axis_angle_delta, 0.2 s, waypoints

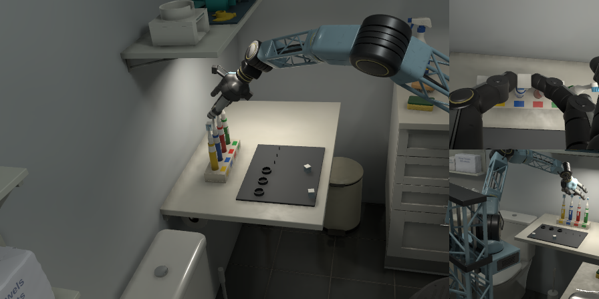R 972 178 1081, 65 21 -73, 35 -94 4, 15, tips 0 -20 175, 30 96 176, 0 18 178, -30 94 176. Base. Camera 35 1268 1800, 55 -65 -52, -81 -58 -12

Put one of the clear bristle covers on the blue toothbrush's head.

position: 0.0 0.0 -0.3; rotation: 0.46 -0.69 0.56 0.1; gripper: 0.0; thumb: 0.0 0.5 -0.2; index: 0.0 0.0 0.0; middle: 0.0 -0.8 -0.3; ring: 0.0 0.0 0.0
base: 0.0 0.0 0.0
